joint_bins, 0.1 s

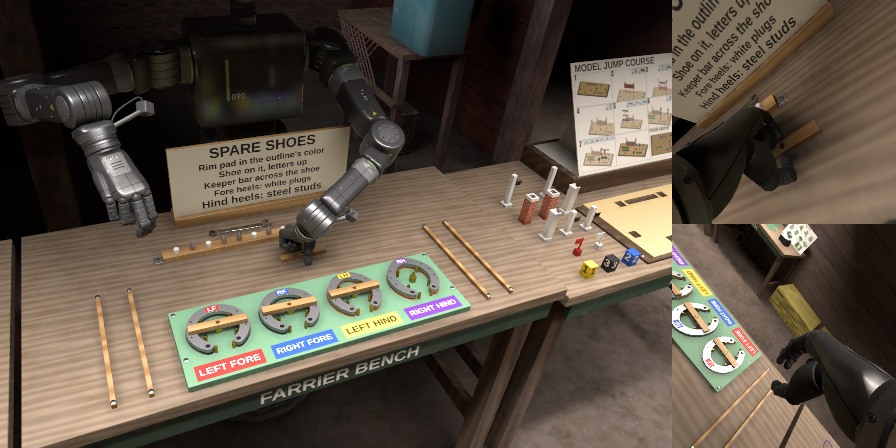R joints 89 66 -71 92 86 -71 6, 524 -359 303, 0 0 -100, 94 35 0, 26, tips 15 26 124, 24 67 125, 6 67 126, -9 40 66, -21 39 59. L joints 64 11 -87 69 98 -98 -120, 367 31 -3, 0 0 -100, 100 3 0, 14, tips 17 -26 106, 17 -67 108, 6 -44 74, -10 -40 66, -21 -39 60. Torso joints 380. Base. Camera 1396 -405 920, -72 37 -59, 40 91 7

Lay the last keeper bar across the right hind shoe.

128 128 128 128 128 128 128 68 128 128 128 128 128 128 128 128 128 128 128 128 128 128 128 128 128 128 128 128 128 128 25 128 126 128 128 130 128 128 128 128 128 128 128 128 128 128 128 128 128 128
